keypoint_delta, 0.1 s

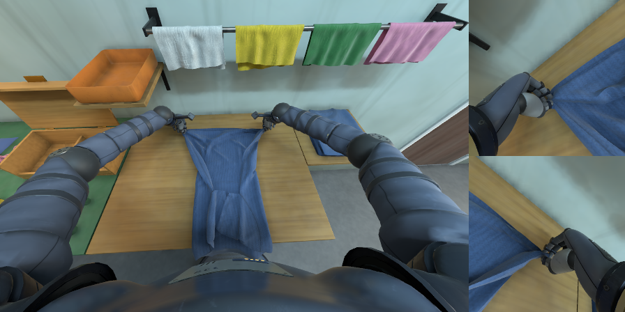R 167 595 599, 0 100 0, -5 0 100, 0, tips 16 44 122, 21 57 125, 4 56 124, -12 53 122, -27 55 109. L -268 595 583, 0 100 0, 5 0 -100, 0, tips 16 -43 123, 21 -57 125, 4 -54 125, -12 -50 122, -28 -53 109. Base. Head -3 54. Camera 1444, 0 81 58, 100 0 0

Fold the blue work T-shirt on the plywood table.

R500500500500500496499500505t501509497i499492497m500499499r500500500l500501500 L500500500501500496500500505t501488495i499509497m500502499r500500500l500499500 B500500500 E500500
